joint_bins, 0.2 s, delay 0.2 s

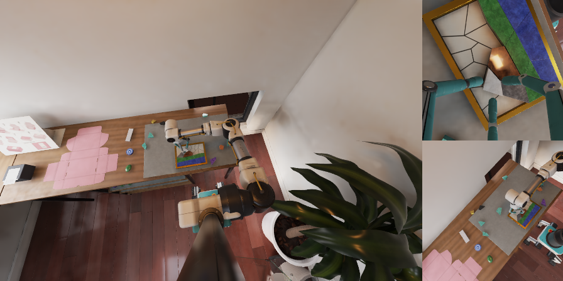R joints 76 3 -96 90 84 -89 -36, 457 134 912, -16 -9 -98, -55 83 2, 38, tips 0 -25 199, 22 12 199, -22 13 199. Torso joints 468. Base. Camera 37 -13 1970, 40 -7 -92, -17 -99 0

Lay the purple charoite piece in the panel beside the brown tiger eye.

130 139 129 146 128 128 123 65 128 124 128 130 130 128 125 130 128 128 128 128 128
